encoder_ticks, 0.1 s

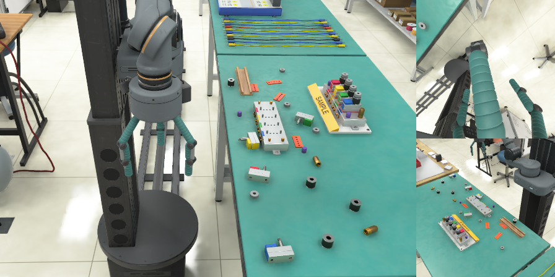R joints 76 14 32 85 -21 74 -110, 104 -559 187, 0 0 -100, -1 -100 0, 128. Torso joints 807. Base. Camera 156 -1263 759, 6 81 -58, 100 -5 3
2909,2202,2416,3015,1813,2889,802,128,807,0,0,2048

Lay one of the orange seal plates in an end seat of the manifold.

2871,2219,2384,3068,1823,2862,885,88,807,0,0,2048
